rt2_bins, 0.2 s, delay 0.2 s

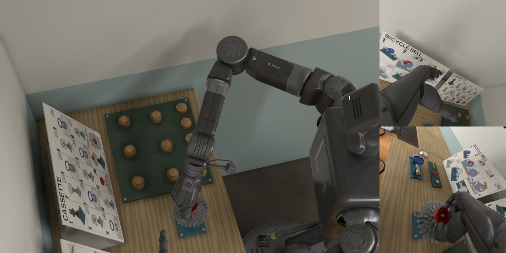R 432 -18 125, 0 0 -100, 40 91 0, 22, tips 16 22 106, 17 73 107, 6 43 71, -10 40 63, -21 39 56. L 552 217 416, 34 -88 -34, -80 -46 39, 96, tips 15 12 123, 21 -106 124, 4 -106 125, -13 -107 122, -28 -104 102. Base. Camera 468 662 1703, -2 -52 -85, -100 2 1

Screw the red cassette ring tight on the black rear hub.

0 128 127 128 129 128 65 237 128 125 129 128 130 129 128 128 127 128 128 127 128 128 127 128 128 128 128 128 128 0 128 128 128 128 128 128 128 128 128 128 128 128 128 128 128 128 128 128
